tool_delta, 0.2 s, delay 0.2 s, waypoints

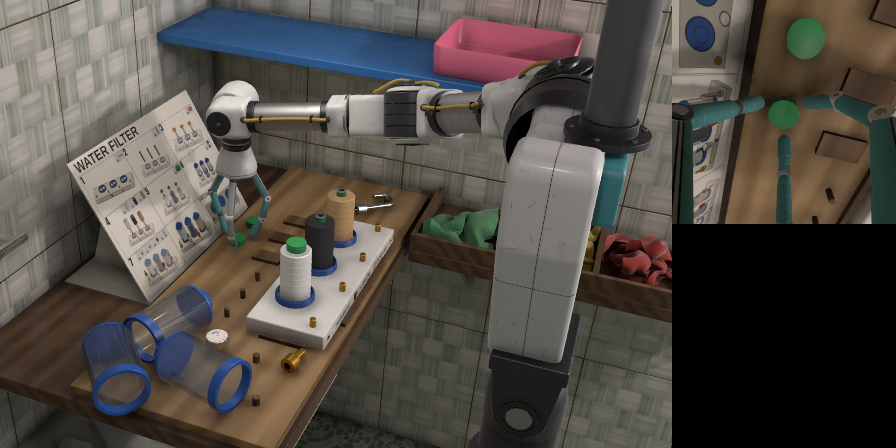R -167 882 1480, 0 100 0, 81 0 -59, 49, tips 0 -31 199, 27 15 199, -27 16 199. Base. Camera 1702, 2 50 87, 100 -5 0

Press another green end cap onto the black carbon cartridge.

R499500506499500499499t500500500i500500500m501500500 B500500500
